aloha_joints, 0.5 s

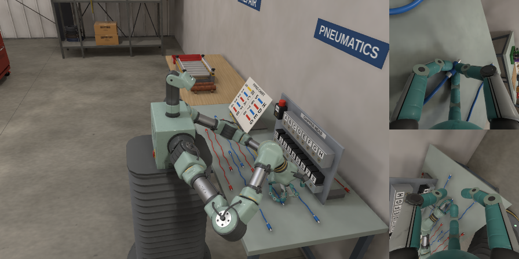R joints 59 79 -24 125 -137 115 0, 450 -427 331, 61 0 -79, -79 0 -61, 31, tips 0 -24 147, 20 12 146, -20 12 146. L joints 64 0 -81 53 -88 52 -72, 566 -194 16, 1 -77 -63, 0 -63 77, 10, tips 0 11 142, 13 -4 144, -13 -4 144. Torso joints 406. Base. Camera -142 -1183 1112, 19 83 -52, 98 -20 4
[1.121, 0.008, -1.419, 0.918, -1.533, 0.907, -1.253, 0.07, 0.000, 0.011, 0.142, 0.013, -0.004, 0.144, -0.013, -0.004, 0.144, 1.035, 1.387, -0.417, 2.176, -2.400, 2.002, 0.008, 0.22, 0.000, -0.024, 0.147, 0.020, 0.012, 0.146, -0.020, 0.012, 0.146, 0.406, 0.000, 0.000, 0.000]

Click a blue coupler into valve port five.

[1.185, 0.044, -1.432, 1.023, -1.556, 0.916, -1.138, 0.00, 0.000, 0.007, 0.140, -0.001, -0.001, 0.137, 0.000, -0.001, 0.137, 1.035, 1.388, -0.417, 2.176, -2.399, 2.001, 0.008, 0.22, 0.000, -0.023, 0.147, 0.021, 0.012, 0.146, -0.021, 0.012, 0.146, 0.406, 0.000, 0.000, 0.000]
